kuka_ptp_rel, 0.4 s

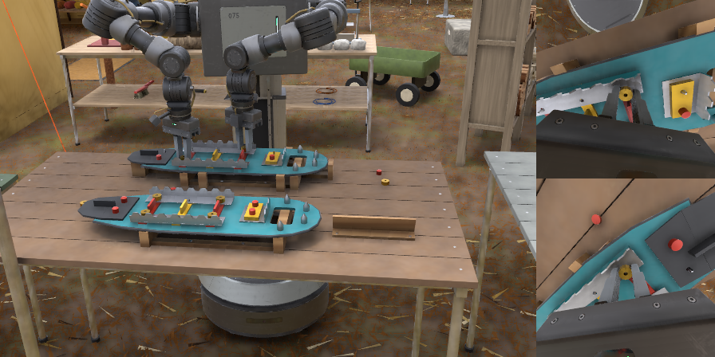R joints 105 27 -127 116 -58 0 -149, 459 -216 77, 0 0 -100, -59 -81 0, 22. L joints 95 -8 -108 104 -71 0 165, 392 -35 76, 0 0 -100, 59 81 0, 22. Torso joints 730. Base. Camera 2114 62 734, -91 -1 -41, 0 100 -3

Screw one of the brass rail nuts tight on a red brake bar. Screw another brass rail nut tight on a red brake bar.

R: PTP_REL {A1 -0.96, A2 0.57, A3 1.63, A4 -0.24, A5 -1.59, A6 -0.23, A7 18.04}
R: GRIP(0.3)
L: PTP_REL {A1 1.00, A2 -0.35, A3 -1.37, A4 0.01, A5 1.74, A6 0.63, A7 -18.21}
L: GRIP(0.0)
